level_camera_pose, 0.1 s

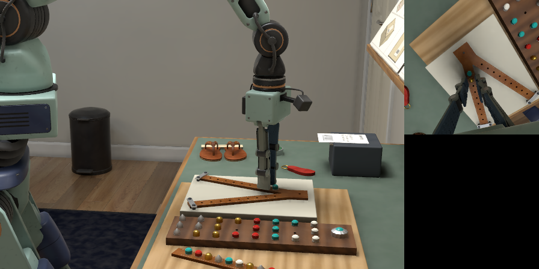R 132 436 1238, 1 100 0, -47 0 -88, 20. Base. Camera 498, 0 27 96, 100 0 0
R533609560501600500453500412020 B500500500

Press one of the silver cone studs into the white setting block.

R532606559501600500455500410020
